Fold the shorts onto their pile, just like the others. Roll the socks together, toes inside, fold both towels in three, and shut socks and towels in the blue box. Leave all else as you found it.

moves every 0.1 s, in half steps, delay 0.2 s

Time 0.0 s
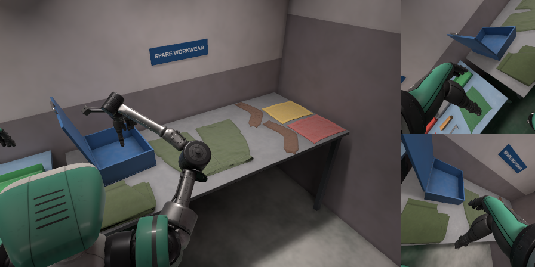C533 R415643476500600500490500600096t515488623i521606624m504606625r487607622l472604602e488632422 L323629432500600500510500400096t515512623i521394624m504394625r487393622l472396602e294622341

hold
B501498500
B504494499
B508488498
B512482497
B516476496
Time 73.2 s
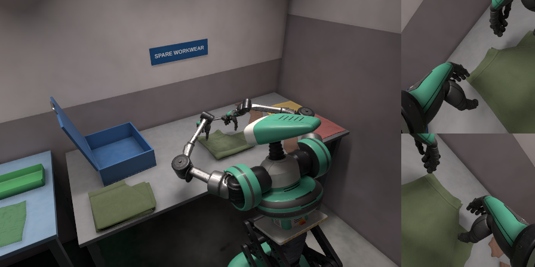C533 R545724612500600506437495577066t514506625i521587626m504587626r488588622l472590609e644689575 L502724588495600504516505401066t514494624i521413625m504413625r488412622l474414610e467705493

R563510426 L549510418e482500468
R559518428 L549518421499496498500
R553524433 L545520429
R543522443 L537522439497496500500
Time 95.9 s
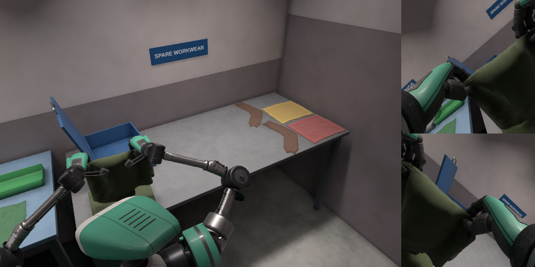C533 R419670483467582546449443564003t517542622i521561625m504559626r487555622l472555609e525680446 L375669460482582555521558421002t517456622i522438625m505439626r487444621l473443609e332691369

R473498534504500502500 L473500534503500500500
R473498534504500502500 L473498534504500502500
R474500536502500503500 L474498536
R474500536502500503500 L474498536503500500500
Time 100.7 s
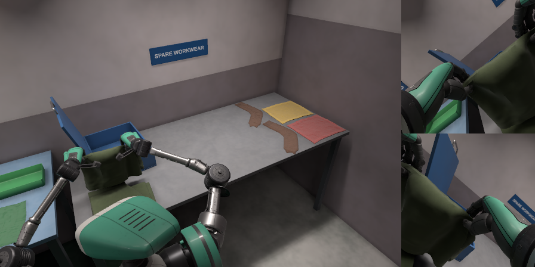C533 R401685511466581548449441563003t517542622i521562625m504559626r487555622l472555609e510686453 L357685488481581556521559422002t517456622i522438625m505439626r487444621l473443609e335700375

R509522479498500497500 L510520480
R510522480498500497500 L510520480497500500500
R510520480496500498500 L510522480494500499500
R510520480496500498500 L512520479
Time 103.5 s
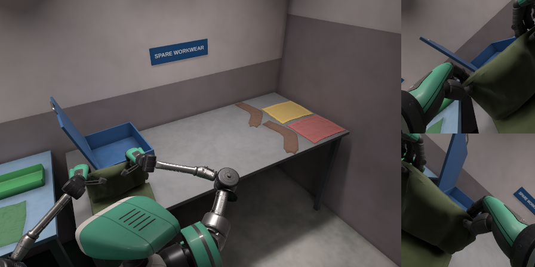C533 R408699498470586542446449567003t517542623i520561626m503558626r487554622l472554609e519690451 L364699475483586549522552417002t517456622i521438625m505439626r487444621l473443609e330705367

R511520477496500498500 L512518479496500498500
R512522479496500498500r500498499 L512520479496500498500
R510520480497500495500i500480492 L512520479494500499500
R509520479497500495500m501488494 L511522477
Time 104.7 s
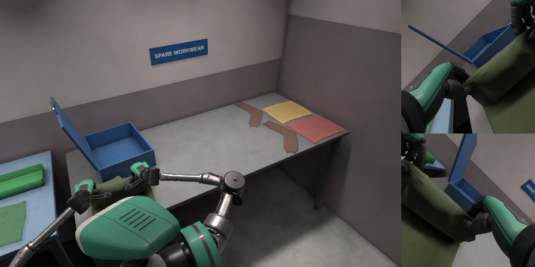C533 R414713485476590535443458570003t517541623i519561626m503557626r487553622l473553609e525693449 L370713462485590541523543413003t517456622i521438625m505439626r487444621l473443609e328709361

R510518480496500498500 L509520481493500497500
R510520480495500496500 L510520480
R510522480495500496500 L511520477494500499500
R509522479497500495500e505498497 L512522479494500499500
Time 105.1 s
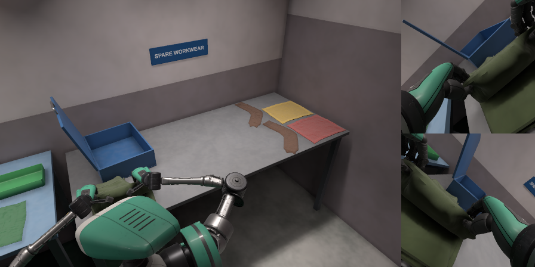C533 R417718481478592532442461572003t517541623i519561626m503557626r487553622l473553609e527695449 L372718458486592537524539411003t517456622i521438625m505439626r487444621l473443609e327710360

R509522479497500495500e509496496 L510522480493500497500
R509520479495500496500 L509522481494500499500
R510522480495502496500 L508522480494500499500
R510524480495502496500 L509524481493500497500
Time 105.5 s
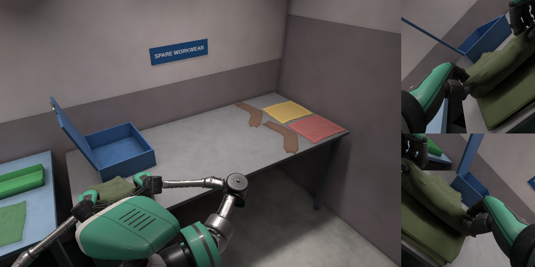C533 R418722477480593530441464572003t517541623i519561626m503557626r487553622l473553609e528694448 L374722454487593534524536410003t517456622i521438625m505439625r487444621l473443609e327711358

R509524481495500496500 L510524480493500497500m500511496
R509522481494500495500 L512522482493500497500
R509522481494500495500 L510522480493500497500r500501500
R509522481494500495500 L509522481492500499500l500501500
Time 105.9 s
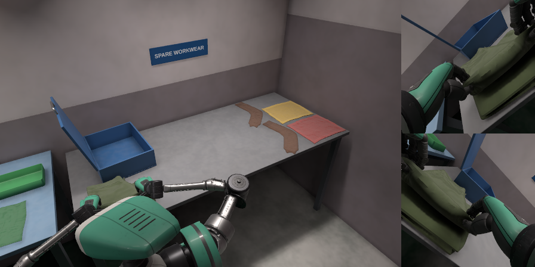C533 R421728472483595526440469574003t517541623i519561626m503557626r487553622l473553609e529696448 L376728450488595529524531408002t517456622i521438625m504439626r487444621l473443609e326713357

R509522481495500496500 L507522483492500499500
R509520481495500496500 L508520484494500499500
R508518484495500496500 L508518484494500499500
R506514488t503528486 L506514488
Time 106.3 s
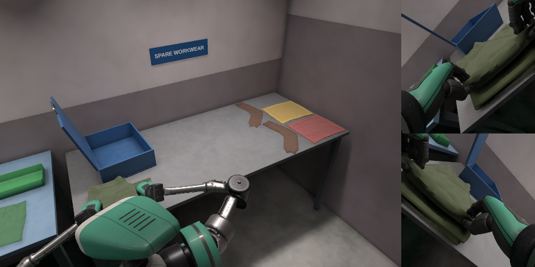C533 R422732469486596523440474575003t517541623i519561626m503557626r487553622l473553609e530697447 L378732446490596525525526407002t517456622i521438625m504440626r487445622l473443609e326714356

R504510492498500497500 L504512492496500498500
R504506495
R500502497
hold
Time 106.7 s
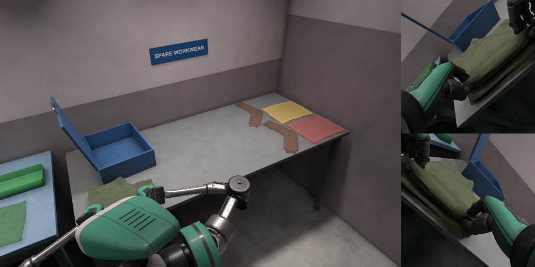C533 R423735467488597521439476576003t517541623i519561626m503557626r487553622l473553609e530697447 L379735444490597522525524406003t517456622i521438625m504440626r487445622l473443609e326715356

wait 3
R503498498 L502498496i499517494
R504498495t501519491i501487495m501494496r500503500l499504501 L504496495t501484492i499512496m500506497r500496501l499496501
R504496495t499497499i502502499m501508499r500512500l498515502 L504496495t499506500i499498499m500494499r500491500l499489501
R502496496500500503500t498478502i502515500m501517500r500522500l499520501 L504496495t498525502i500486500m500485499r500480500l498480501
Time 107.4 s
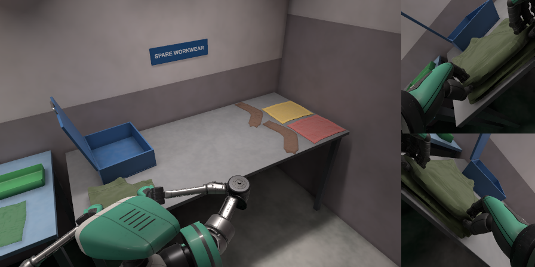C533 R424735467488597521439476576003t517541623i519561626m503558626r487554622l473554609e530697447 L379735444490597522525524406003t517456622i521438625m504439626r487444622l472443609e326715356

R502496496t498474502i501517500m501515500r501517500l501520499 L504496495t498528502i500484500m500484500r501484500l500485500
R504496495t499476501i500516500m500514500 L504494495501500502500t498524501i500486500m500487500l501489499
R504494495t500490500i500506500m500507500r500507499l501508499 L504496495t499510500i500495500m500495500r500494500l501493499
R503494493t500498500i500501500m500503500 L504496492t500502500
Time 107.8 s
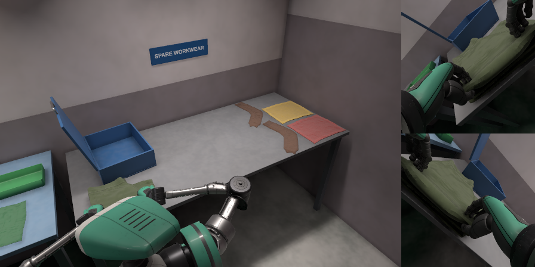C533 R424734466487597521439476576045t515517625i521578626m504575626r488574622l472577610e531697447 L380734443490597522525524406046t515483624i521422625m504423625r488425622l472424610e326715356

R505496487499500498500 L507496485497500500500
R509494479498500497500t500502500r500501500 L509492479496500498500
R511488477495500496500 L512488479494500499500
R510482480495500496500 L510480483494500499500e500484507
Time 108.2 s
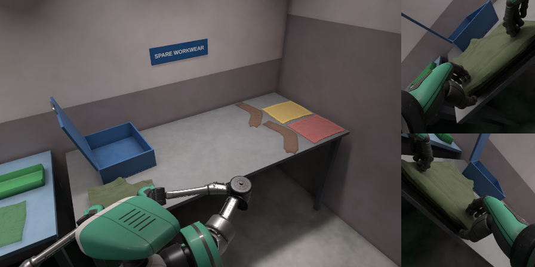C533 R425733463488597520439477576049t515515625i521579626m504578626r487579621l473581609e531697446 L381733440490597521525523406049t515485624i521421625m504421625r487422622l472419609e326714356

R507470490494500495500 L509468491492500499500e502476516
R503454498494500495500 L506454501493500497500
R501442504494500495500 L506442505493500497500
R500438507495500496500 L506438508493500497500
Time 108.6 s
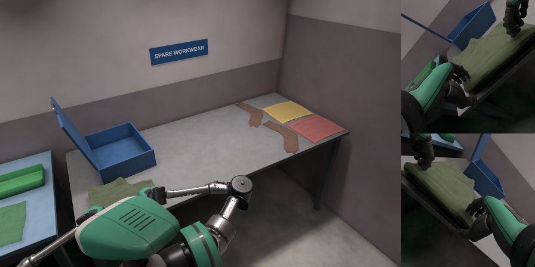C533 R427727461491598516438482577048t515515625i521579626m504578626r487579621l473581609e531694446 L383727438491598517525519405049t515485624i521421625m504421625r487422622l472419609e327710358

R500440507494500495500 L506440508492500499500
R501444509494500495500e487470502 L504446509492500499500
R499448513494500495500 L502448513492500499500
R498452518494502495500 L498452518493500497500
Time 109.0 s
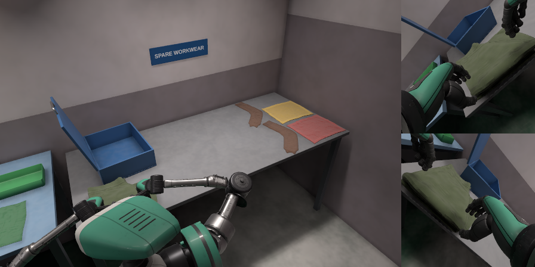C533 R427715462494599512438487577048t515515625i521579626m504578626r487579621l473581609e529689447 L384716440493599512525513404049t515485624i521421625m504421625r487422622l472419609e329705365

R495452523494502495500 L496452525493500497500
R495454528494502495500 L494454529493500497500
R494454533495502496500 L492454533492498499500
R495456538495502496500 L491456536492498499500
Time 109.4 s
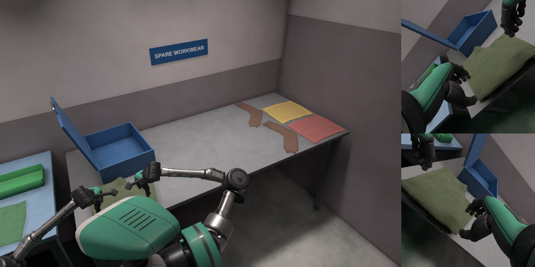C533 R427707466498600507438493578048t515515625i521579626m504578626r487579621l473581609e524685448 L384707443494600507525508404049t515485624i521421625m504421625r487422622l472419609e332700371

R495460538495502496500 L491460536493500497500
R494464536495502496500 L490464534494500499500e516474518
R494472529496502498500 L491472529497500500500e517474517
R496478522498502497500 L493478522497500500500
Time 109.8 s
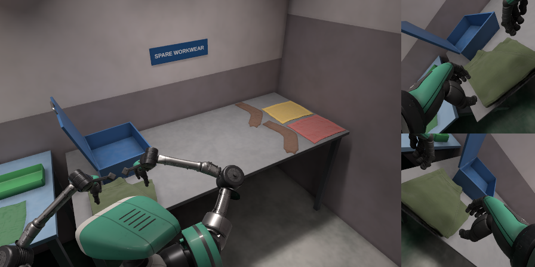C533 R426698474501600503439499580048t515515625i521579626m504578626r487579621l473581609e519682449 L382698451496600500526501403049t515485624i521421625m504421625r487422622l472419609e337694377

R498488511 L497488512
R500496503
hold
L500500500
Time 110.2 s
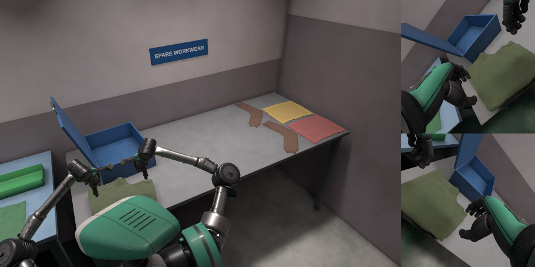C533 R425695477503600501440500580048t515515625i521579626m504578626r487579621l473581609e517680450 L381695454496600499526500403049t515485624i521421625m504421625r487422622l472419609e339692379

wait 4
R498500501 L500500500
hold
hold
R500500500 L500500500
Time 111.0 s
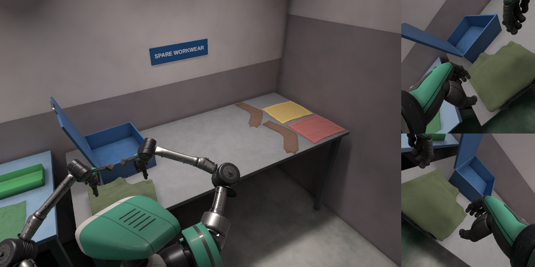C533 R425695477503600502440500580048t515515625i521579626m504578626r487579621l473581609e517680450 L381695454496600499526500403049t515485624i521421625m504421625r487422622l472419609e338692379

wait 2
B501499499
B502495498
B504490495
B507484492
B510479489
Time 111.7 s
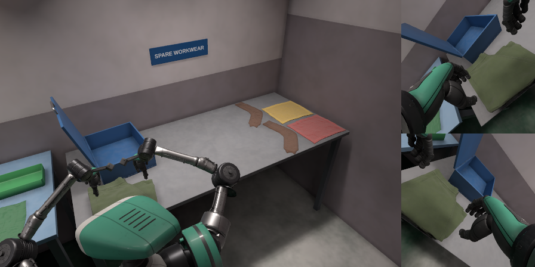C533 R426695479503600502441500580048t515515625i521579626m504578626r487579621l473581609e518680451 L382695456496600499525500403049t515485624i521421625m504421625r487422622l472419609e340692381

B512473487
B513468484
B515463481
B518459479
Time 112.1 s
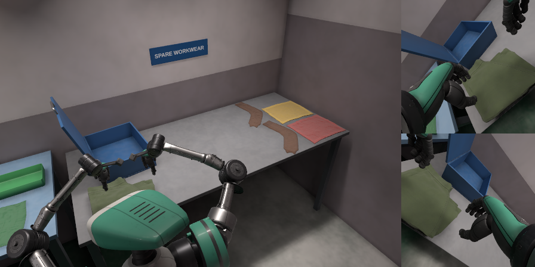C533 R439695488503600502443500583048t515515625i521579626m504578626r487579621l473581609e530680457 L394695467496600499522500402049t515485624i521421625m504421625r487422622l472419609e349692394

B520454477
B522450474
B523445472
B524442470
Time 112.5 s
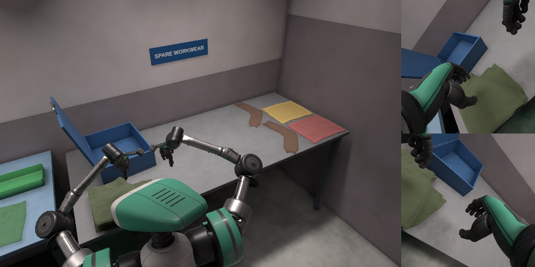C533 R458695502503600502448500585048t515515625i521579626m504578626r487579621l473581609e550680467 L412695484496600500516500401049t515485624i521421625m504421625r487422622l472419609e366692416

B525438469
B526436467
B528433466
B529431465
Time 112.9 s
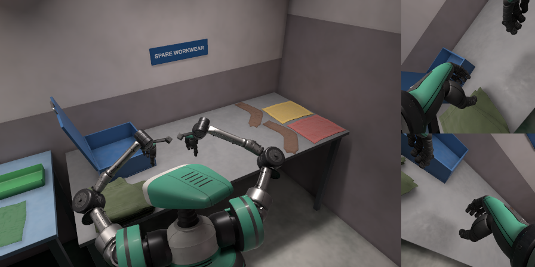C533 R494695523503600501457500590048t515515625i521579626m504578626r487579621l473581609e579680478 L446695509496600500507500400049t515485624i521421625m504421625r487422622l472419609e391692443

B530429464
B529428464
B530427463
B530426463
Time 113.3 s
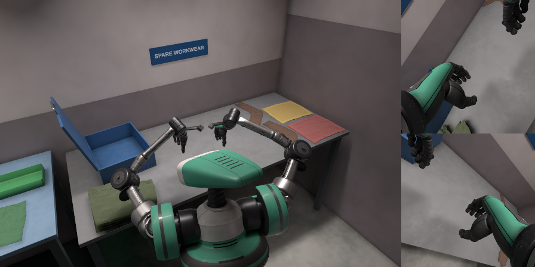C533 R529695540503600501465500594048t515515625i521579626m504578626r487579621l473581609e614680489 L480695530496600500498500400049t515485624i521421625m504421625r487422622l472419609e423692472

B530426462
B530427463
B530428463
B529429464
